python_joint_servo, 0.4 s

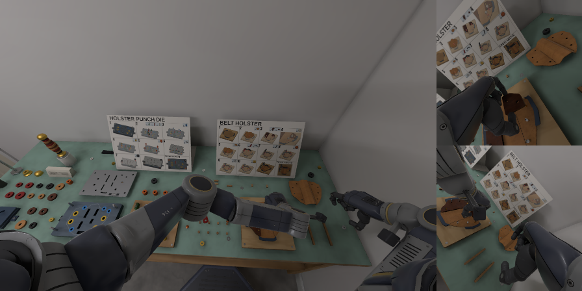R joints 93 18 -40 106 49 -104 -59, 333 -412 193, 0 0 -100, 91 42 0, 35, tips 15 13 111, 15 81 112, 6 43 74, -10 41 66, -21 39 60. L joints -38 57 -88 48 25 -74 104, 386 -229 59, 0 -1 -100, -100 -2 1, 26, tips 16 -19 107, 16 -75 107, 6 -45 63, -10 -43 56, -22 -42 51. Torso joints 728. Base. Head 3 48. Camera 111 1 768, 67 4 -74, 5 -100 0
right.servo_j([1.625, 0.311, -0.697, 1.849, 0.862, -1.809, -1.033])
right.gripper.move(0.035)
right.move_thumb(0.015, 0.013, 0.111)
right.move_index(0.015, 0.081, 0.112)
right.move_middle(0.006, 0.043, 0.074)
right.move_ring(-0.010, 0.041, 0.066)
right.move_little(-0.021, 0.039, 0.060)
left.servo_j([-0.663, 0.993, -1.543, 0.833, 0.433, -1.291, 1.818])
left.gripper.move(0.026)
left.move_thumb(0.016, -0.019, 0.107)
left.move_index(0.016, -0.075, 0.107)
left.move_middle(0.006, -0.045, 0.063)
left.move_ring(-0.010, -0.043, 0.056)
left.move_little(-0.022, -0.042, 0.051)
torso.move(0.728)
base.move(0.000, 0.000, 0.000)
head.move(0.052, 0.838)

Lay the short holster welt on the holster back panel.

right.move_thumb(0.014, 0.013, 0.110)
right.move_index(0.015, 0.081, 0.111)
right.move_little(-0.021, 0.039, 0.059)
left.servo_j([-0.668, 0.986, -1.542, 0.819, 0.429, -1.277, 1.821])
left.gripper.move(0.011)
left.move_thumb(0.017, -0.024, 0.105)
left.move_index(0.017, -0.069, 0.106)
left.move_middle(0.006, -0.044, 0.063)
left.move_little(-0.021, -0.041, 0.052)
head.move(0.054, 0.838)
